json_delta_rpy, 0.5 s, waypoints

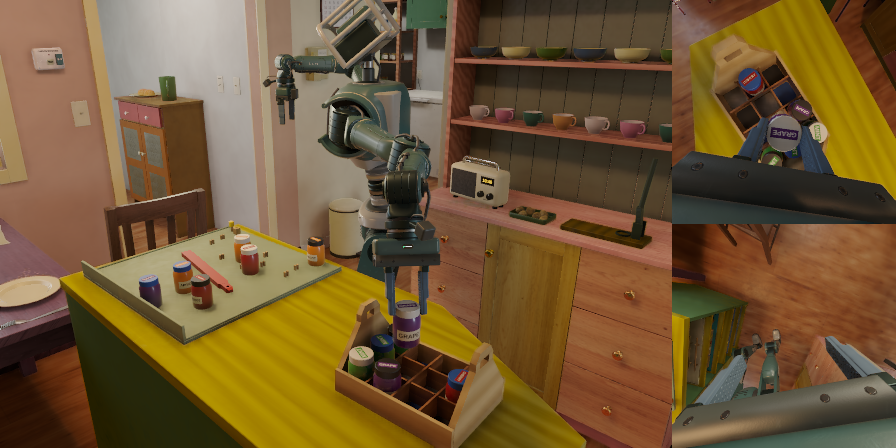R 399 -309 302, 0 0 -100, 0 -100 0, 110. L -184 845 168, -10 36 -93, 96 26 0, 43. Base. Camera -252 1667 624, 21 -91 -34, -97 -22 -1

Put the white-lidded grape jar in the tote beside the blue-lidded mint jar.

{"right": {"position": {"x": -0.2, "y": -0.4, "z": -0.4}}, "left": {"position": {"x": -1.2, "y": -0.7, "z": -31.5}, "rotation": {"roll": 0.0, "pitch": -0.1, "yaw": 0.4}, "grip": 0.29}, "base": {"forward": -0.1, "left": 0.0, "turn_left": 0.0}}
